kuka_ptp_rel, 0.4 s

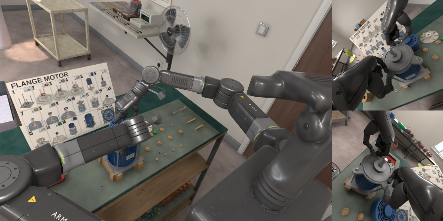R joints 89 27 -87 71 115 -65 -48, 536 -49 1041, 0 1 -100, 6 100 1, 6, tips 17 32 106, 18 62 108, 6 43 73, -10 40 66, -21 39 59. L joints 96 30 -95 120 55 -87 95, 434 54 1043, 1 -1 -100, -100 -4 -1, 6, tips 18 -32 107, 20 -63 108, 6 -44 69, -10 -41 61, -22 -40 55. Torso joints 354. Base. Camera -4 337 1664, 52 -59 -62, -64 -75 17

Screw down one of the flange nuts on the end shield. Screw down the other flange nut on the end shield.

R: PTP_REL {A1 0.47, A2 -15.96, A3 1.95, A4 -28.36, A5 5.65, A6 -29.09, A7 -41.26}
R: GRIP(6.5)
R: SET_middle({middle_x 0.0, middle_y 0.1, middle_z 1.2})
L: PTP_REL {A1 7.28, A2 -12.74, A3 -6.87, A4 -11.17, A5 17.43, A6 -13.47, A7 35.35}
L: GRIP(5.8)
L: SET_index({index_x -1.1, index_y 0.5, index_z 0.0})
L: SET_middle({middle_x 0.0, middle_y 0.1, middle_z 3.5})
L: SET_ring({ring_x 0.1, ring_y 0.0, ring_z 2.6})
L: SET_little({little_x 0.3, little_y 1.0, little_z 2.1})
SET_torso({t1 -3.1})
